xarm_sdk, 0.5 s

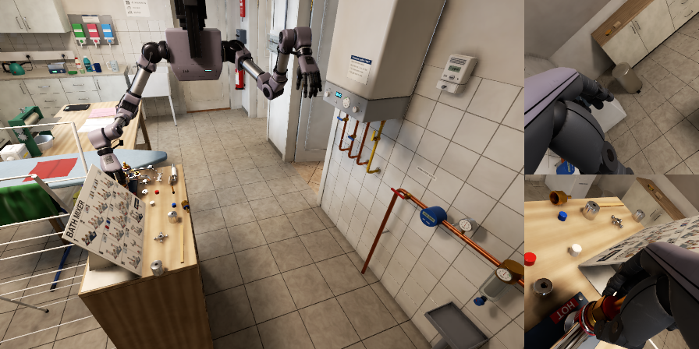R 492 -428 109, 0 0 -100, 91 42 0, 26, tips 15 25 124, 22 65 125, 5 66 125, -11 40 63, -27 38 57. L 593 425 530, 0 0 -100, -100 0 0, 96, tips 15 12 123, 26 -105 124, 5 -106 125, -16 -106 122, -40 -102 103. Base. Camera 1602 -21 831, -80 22 -57, 25 97 3
right.set_servo_cartesian([491.8, -428.1, 108.7, -180.0, 0.1, 114.7])
right.set_gripper_position(229)
right.move_thumb(15.1, 24.7, 124.2)
right.move_index(22.1, 65.3, 125.1)
right.move_middle(5.0, 65.7, 125.4)
right.move_ring(-11.4, 40.3, 63.3)
right.move_little(-27.1, 37.7, 56.6)
left.set_servo_cartesian([592.5, 424.8, 529.8, -180.0, 0.0, -90.0])
left.set_gripper_position(850)
left.move_thumb(15.0, 12.0, 123.1)
left.move_index(25.9, -105.4, 124.4)
left.move_middle(5.0, -106.2, 125.3)
left.move_ring(-16.1, -106.3, 121.7)
left.move_little(-39.7, -102.0, 103.2)
base.move(0.0, 0.0, 0.0)

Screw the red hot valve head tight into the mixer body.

right.set_servo_cartesian([493.4, -427.9, 108.6, -179.8, 0.0, 83.7])
right.set_gripper_position(95)
right.move_thumb(15.9, 37.7, 121.2)
right.move_index(21.1, 58.3, 123.2)
right.move_middle(5.0, 58.7, 122.4)
right.move_ring(-11.4, 40.8, 58.6)
right.move_little(-27.1, 38.2, 53.7)
base.move(0.1, 0.0, 0.0)
